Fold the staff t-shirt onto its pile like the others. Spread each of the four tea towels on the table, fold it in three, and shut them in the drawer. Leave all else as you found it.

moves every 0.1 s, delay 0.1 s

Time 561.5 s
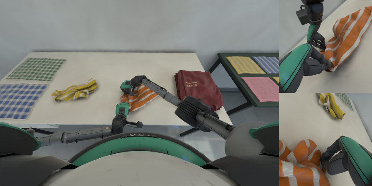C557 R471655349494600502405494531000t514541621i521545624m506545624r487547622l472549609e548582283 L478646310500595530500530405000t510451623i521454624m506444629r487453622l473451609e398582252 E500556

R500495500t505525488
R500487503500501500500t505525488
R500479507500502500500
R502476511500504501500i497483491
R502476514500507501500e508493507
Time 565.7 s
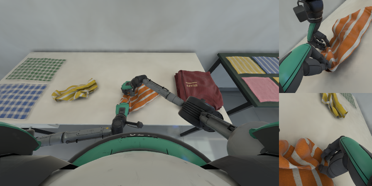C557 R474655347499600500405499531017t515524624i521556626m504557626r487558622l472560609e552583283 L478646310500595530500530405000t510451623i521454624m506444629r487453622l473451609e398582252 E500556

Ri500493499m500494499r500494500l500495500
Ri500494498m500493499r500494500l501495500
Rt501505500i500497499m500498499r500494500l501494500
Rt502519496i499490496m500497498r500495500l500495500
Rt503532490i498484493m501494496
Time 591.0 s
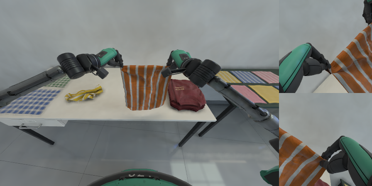C544 R536557358493577564492436576000t516536624i522548625m508549625r487547622l472549609e608568265 L475555358533577555460564435000t510450623i521455624m506444629r487453622l473451609e382550265 E500543

R500507499e490523499 L500507499e503520500
R499517500e483542499 L500517500e506536501
R499524501e480552498 L501525501e507545501
R499525501e479552498 L500526501e507546501
R500520500e479548499 L500520500e507542502
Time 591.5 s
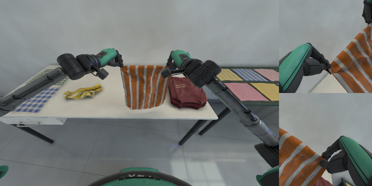C545 R536558357493577564492436576000t516536624i522548625m508549625r487547622l472549609e603575263 L475556357533577555460564435000t510450623i521455624m506444629r487453622l473451609e384555264 E500543

R500513499e479541502 L500513499e507537503
Re481528501 L500504498e507525502
R500499499
hold
R500500499
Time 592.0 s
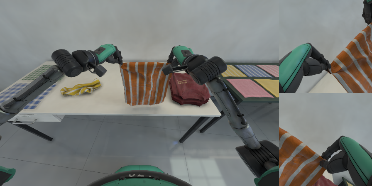C546 R536555355493577564492436576000t516536624i522548625m508549625r487547622l472549609e593585261 L475553355533576555460565435000t510450623i521455624m506444629r487453622l473451609e387564263 E500543

hold
hold
hold
hold
hold
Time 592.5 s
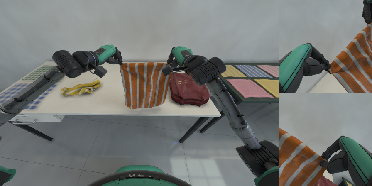C546 R536555355493577564493436576000t516536624i522548625m508549625r487547622l472549609e593585261 L475554355533576555460564435000t510450623i521455624m506444629r487453622l473451609e387564263 E500543

hold
hold
hold
hold
hold
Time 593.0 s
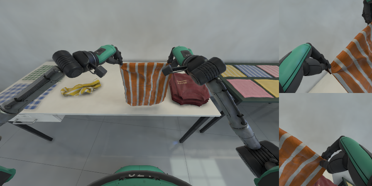C546 R536555355493577564493436576000t516536624i522548625m508549625r487547622l472549609e593585261 L475554355533576555460564435000t510450623i521455624m506444629r487453622l473451609e387564263 E500543

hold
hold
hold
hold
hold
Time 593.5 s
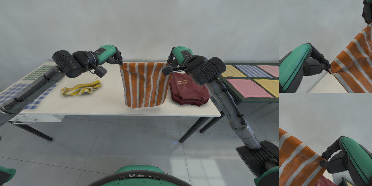C546 R536555355493577564493436576000t516536624i522548625m508549625r487547622l472549609e593585261 L475554355533576555460565435000t510450623i521455624m506444629r487453622l473451609e387564263 E500543

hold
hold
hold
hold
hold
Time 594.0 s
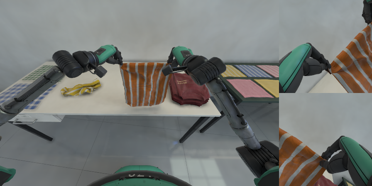C546 R536555355493577564493436576000t516536624i522548625m508549625r487547622l472549609e593585261 L475554355533576555460564435000t510450623i521455624m506444629r487453622l473451609e387564263 E500543

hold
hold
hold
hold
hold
